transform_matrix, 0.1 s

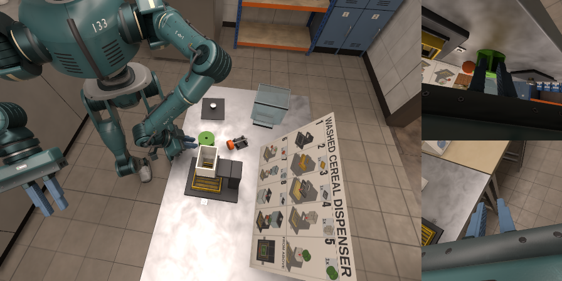R 530 -139 258, 74 7 -67, 9 -100 0, 20. L 361 221 42, 0 72 -69, -100 0 0, 18. Base. Camera 746 146 708, -48 19 -86, 36 93 0
right matrix: 0.666 0.090 0.741 0.530 0.060 -0.996 0.067 -0.139 0.744 0.000 -0.669 0.258; gripper: 0.020
left matrix: 0.002 -1.000 -0.002 0.361 -0.691 -0.003 0.723 0.221 -0.723 0.000 -0.691 0.042; gripper: 0.018
base: 0.000 0.000 0.000

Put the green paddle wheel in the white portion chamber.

right matrix: 0.666 0.090 0.741 0.530 0.060 -0.996 0.066 -0.139 0.744 0.001 -0.669 0.258
left matrix: 0.003 -1.000 -0.005 0.362 -0.692 -0.006 0.722 0.230 -0.722 0.001 -0.692 0.033
